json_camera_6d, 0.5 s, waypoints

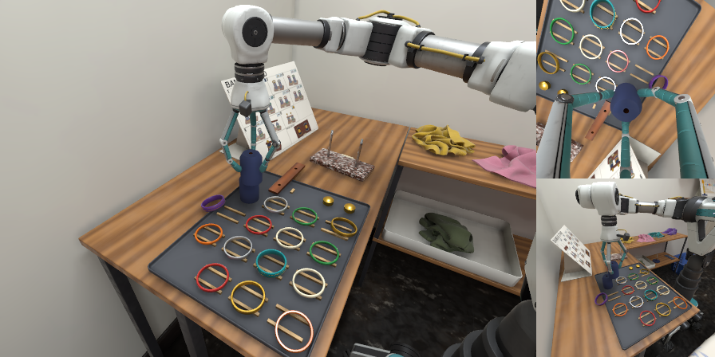R -41 -34 656, -2 83 56, -84 -32 44, 50, tips 0 -31 198, 28 16 199, -28 16 199. Camera 485, 1 -83 -56
{"arm": {"position": [-0.041, -0.034, 0.656], "rotation": [-0.541, 0.465, -0.700, -0.841, -0.317, 0.439], "gripper": 0.050, "thumb": [0.000, -0.031, 0.198], "index": [0.028, 0.016, 0.199], "middle": [-0.028, 0.016, 0.199]}}

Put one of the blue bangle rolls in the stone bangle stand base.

{"arm": {"position": [0.050, -0.113, 0.743], "rotation": [-0.676, 0.409, -0.613, -0.737, -0.388, 0.553], "gripper": 0.035, "thumb": [0.000, -0.023, 0.197], "index": [0.014, 0.010, 0.196], "middle": [-0.014, 0.009, 0.195]}}
